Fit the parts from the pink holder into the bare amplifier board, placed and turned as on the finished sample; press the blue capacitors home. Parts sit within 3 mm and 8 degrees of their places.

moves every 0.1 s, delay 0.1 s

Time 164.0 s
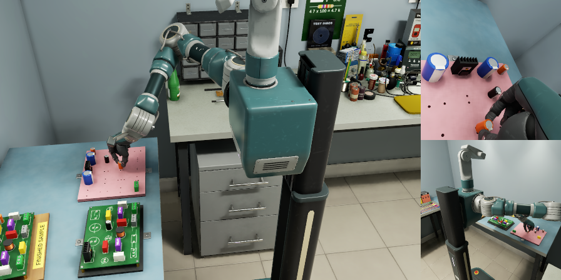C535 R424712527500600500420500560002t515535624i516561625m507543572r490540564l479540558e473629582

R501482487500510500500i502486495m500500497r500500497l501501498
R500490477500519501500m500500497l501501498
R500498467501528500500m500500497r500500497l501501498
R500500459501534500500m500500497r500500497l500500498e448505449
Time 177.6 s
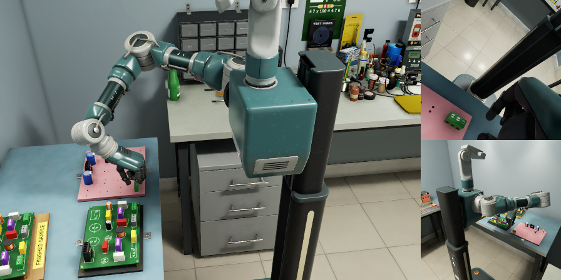C535 R442707500500600499599500514009t515529624i515565625m506543574r490540566l479539559e450626558

R499513514
R500512504
hold
hold
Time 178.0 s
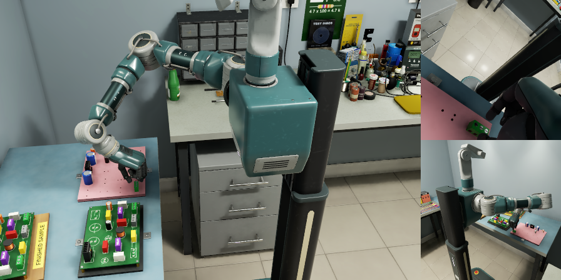C535 R441712503500600499599500514009t515529624i515565625m506543574r490540566l479539559e451627559

hold
R502504499
R502509499500499501500
R502511500
R501510500t500501501i500498500
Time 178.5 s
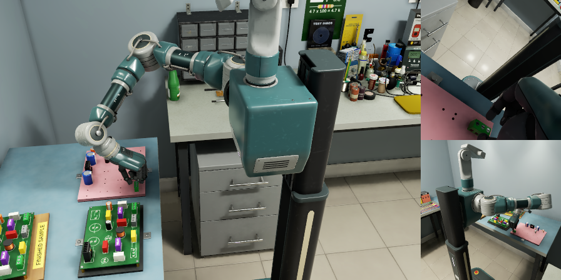C535 R441714503500600499599500515009t515529624i515565625m506543574r490540566l479539559e451629558

R501507499t500503500i500495500
R501504499t500504500
Rt500505500i501495500
Ri501495500
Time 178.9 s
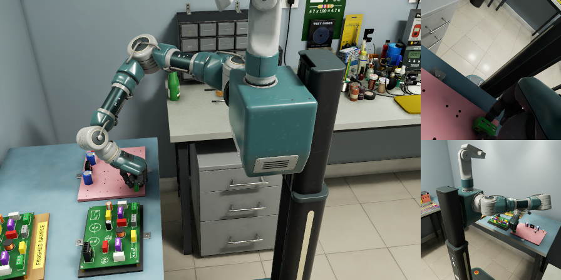C535 R441717503500600499599500515004t515532624i515560625m506543574r490540566l479539559e450630558

R501500499t500504500i501495500
Rt500503499i500496499
Rt501510496i501490496m500500497r500501498l500500498
R501495500t502516494i503485493r500500497
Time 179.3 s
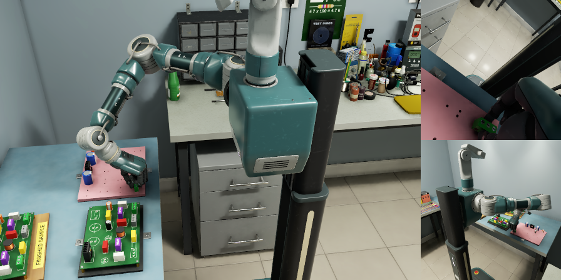C535 R441717503500600499599501515002t515534625i516558626m506543574r490540566l479539559e450630558

R500487500t502516494i503485493m500500497l501500497
R500476498500499500500t502517495i503484494m500500497r500500497l501501497
R501468495500497500500m500500497r500500497
R502468490501489500500m500500497l500500498
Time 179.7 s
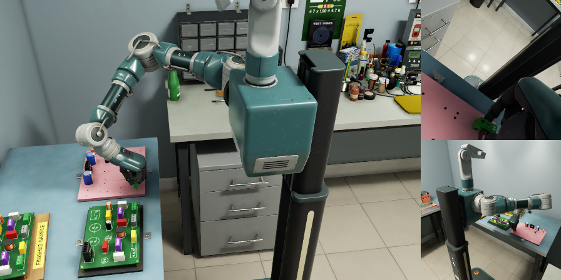C535 R441710503500600499599500516000t515535624i517558625m506544570r490540562l479540556e451626559

R503477483501479500500m500500497r500500497l500500498
R504487474501469499500e481491467
R504495469500462499500t502515494i501483493m500500497r500501497l500501498e478492456
R505498467500458500500e479496452
